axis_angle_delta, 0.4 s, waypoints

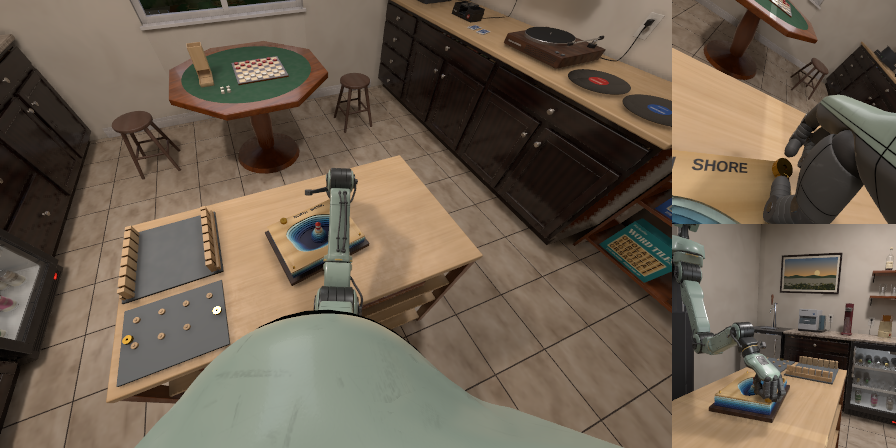R 752 -98 66, 4 -2 -100, 99 -11 4, 16, tips 22 31 128, 23 81 130, 8 52 89, -13 48 79. Base. Camera 103 -11 796, 59 -9 -80, -15 -99 0

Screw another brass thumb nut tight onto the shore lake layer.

position: 0.2 -0.1 0.0; rotation: -0.23 -0.04 0.97 31.6; gripper: 1.6; thumb: 0.0 0.0 0.0; index: 0.0 -0.1 -0.1; middle: 0.0 0.0 -0.1; ring: 0.0 0.0 0.0
base: 0.0 0.0 0.0
